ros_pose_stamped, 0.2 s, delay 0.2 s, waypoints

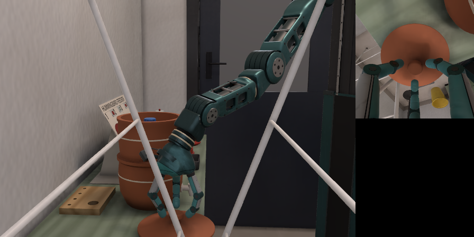R 609 209 59, 0 0 -100, -98 -20 0, 54, tips 0 -35 153, 30 18 152, -30 18 152. Base. Camera 857 1001 418, -30 -94 -17, -95 31 -1
pose: {position: {x: 0.6090, y: 0.2094, z: 0.0594}, orientation: {x: -0.774, y: 0.633, z: -0.002, w: 0.001}}
gripper: {position: 0.0536}
thumb: {thumb_x: 0.0000, thumb_y: -0.0350, thumb_z: 0.1526}
index: {index_x: 0.0304, index_y: 0.0176, index_z: 0.1525}
middle: {middle_x: -0.0304, middle_y: 0.0176, middle_z: 0.1524}
base: {forward: 0.0000, left: 0.0000, turn_left: 0.000}

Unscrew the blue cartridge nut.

pose: {position: {x: 0.6082, y: 0.2090, z: 0.0848}, orientation: {x: -0.774, y: 0.634, z: 0.000, w: -0.001}}
gripper: {position: 0.0543}
thumb: {thumb_x: 0.0000, thumb_y: -0.0349, thumb_z: 0.1527}
index: {index_x: 0.0312, index_y: 0.0178, index_z: 0.1525}
middle: {middle_x: -0.0312, middle_y: 0.0178, middle_z: 0.1526}
base: {forward: 0.0003, left: 0.0000, turn_left: 0.000}
